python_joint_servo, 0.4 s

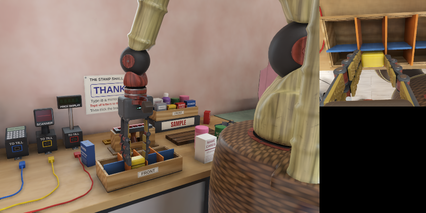R joints -20 3 44 112 -1 21 39, 407 133 884, 1 0 -100, -32 -95 0, 46. Torso joints 257. Camera -69 573 1179, 64 -74 -22, -75 -66 1
arm.servo_j([-0.342, 0.053, 0.770, 1.946, -0.018, 0.359, 0.685])
arm.gripper.move(0.046)
torso.move(0.257)

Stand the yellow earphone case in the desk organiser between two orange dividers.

arm.servo_j([-0.340, 0.058, 0.771, 1.943, -0.019, 0.359, 0.684])
arm.gripper.move(0.057)
